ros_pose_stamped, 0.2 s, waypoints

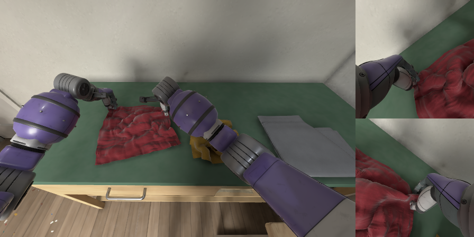R 601 51 148, -4 0 -100, 100 0 -4, 23, tips 17 38 121, 21 75 125, 4 78 124, -12 88 122. L 611 306 167, 0 0 -100, -100 1 0, 0, tips 15 -53 119, 24 -53 124, 5 -58 125, -13 -53 122. Base. Head 0 49. Camera 163 0 605, 66 0 -75, 0 -100 0
right_pose: {position: {x: 0.6008, y: 0.0510, z: 0.1477}, orientation: {x: -0.708, y: -0.706, z: 0.014, w: 0.015}}
right_gripper: {position: 0.0233}
right_thumb: {thumb_x: 0.0166, thumb_y: 0.0382, thumb_z: 0.1209}
right_index: {index_x: 0.0207, index_y: 0.0753, index_z: 0.1253}
right_middle: {middle_x: 0.0041, middle_y: 0.0777, middle_z: 0.1241}
right_ring: {ring_x: -0.0122, ring_y: 0.0877, ring_z: 0.1216}
left_pose: {position: {x: 0.6115, y: 0.3056, z: 0.1671}, orientation: {x: 0.704, y: -0.710, z: -0.001, w: 0.001}}
left_gripper: {position: 0.0000}
left_thumb: {thumb_x: 0.0148, thumb_y: -0.0529, thumb_z: 0.1186}
left_index: {index_x: 0.0236, index_y: -0.0530, index_z: 0.1237}
left_middle: {middle_x: 0.0045, middle_y: -0.0577, middle_z: 0.1246}
left_ring: {ring_x: -0.0128, ring_y: -0.0527, ring_z: 0.1218}
base: {forward: 0.0000, left: 0.0000, turn_left: 0.000}
head: {pan: 0.001, tilt: 0.851}

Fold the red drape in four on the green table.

right_pose: {position: {x: 0.6022, y: 0.0499, z: 0.1437}, orientation: {x: -0.707, y: -0.706, z: 0.020, w: 0.019}}
right_thumb: {thumb_x: 0.0161, thumb_y: 0.0309, thumb_z: 0.1223}
right_index: {index_x: 0.0206, index_y: 0.0699, index_z: 0.1249}
right_middle: {middle_x: 0.0040, middle_y: 0.0744, middle_z: 0.1246}
right_ring: {ring_x: -0.0122, ring_y: 0.0801, ring_z: 0.1216}
left_pose: {position: {x: 0.6117, y: 0.3056, z: 0.1671}, orientation: {x: 0.704, y: -0.710, z: -0.001, w: 0.001}}
left_thumb: {thumb_x: 0.0185, thumb_y: -0.0673, thumb_z: 0.1105}
left_index: {index_x: 0.0201, index_y: -0.0404, index_z: 0.1184}
left_middle: {middle_x: 0.0050, middle_y: -0.0491, middle_z: 0.1206}
base: {forward: -0.0001, left: 0.0000, turn_left: 0.000}
